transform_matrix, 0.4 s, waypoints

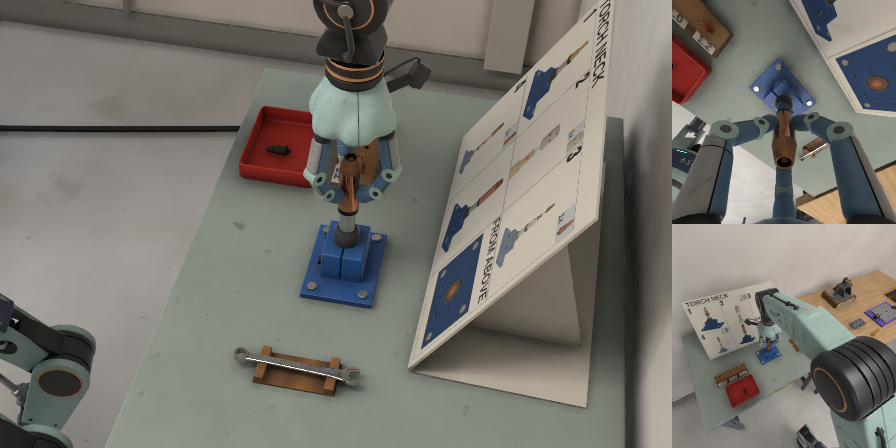R 540 -122 128, 1 0 -100, 15 -99 0, 17, tips 0 -17 145, 14 9 145, -14 8 145. Camera 526 -1018 907, 0 73 -68, 100 3 4
matrix: 0.988 0.154 0.008 0.540 0.154 -0.988 -0.002 -0.122 0.008 0.003 -1.000 0.128; gripper: 0.017; thumb: 0.000 -0.017 0.145; index: 0.014 0.009 0.145; middle: -0.014 0.008 0.145

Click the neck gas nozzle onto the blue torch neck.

matrix: 0.988 0.154 0.008 0.541 0.154 -0.988 -0.003 -0.122 0.007 0.004 -1.000 0.130; gripper: 0.004; thumb: 0.000 -0.001 0.136; index: -0.005 -0.003 0.132; middle: 0.006 -0.004 0.131
